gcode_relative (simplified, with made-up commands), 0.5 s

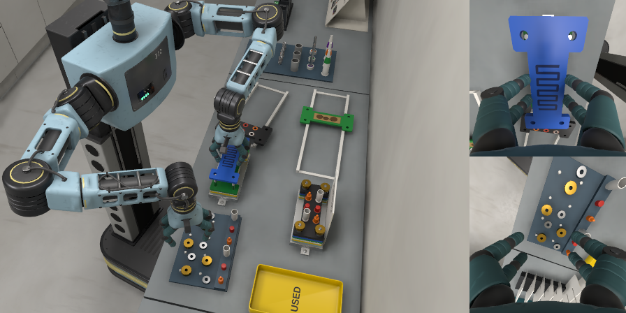R 416 -300 131, 0 0 -100, 77 64 0, 67, tips 19 -42 127, 19 42 127, -19 41 127, -19 -41 127. L 369 10 101, 0 0 -100, -96 -26 0, 46, tips 19 31 130, 19 -31 131, -19 -31 131, -19 31 131. Base. Camera 798 -768 1115, -31 58 -75, 88 47 1

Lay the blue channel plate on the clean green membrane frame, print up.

T1 G91 G1 X0.0 Y0.0 Z0.0 A0.0 B0.0 C0.0 S67.6
T2 G91 G1 X-0.2 Y-0.1 Z-25.5 A0.0 B0.0 C0.0 S31.0
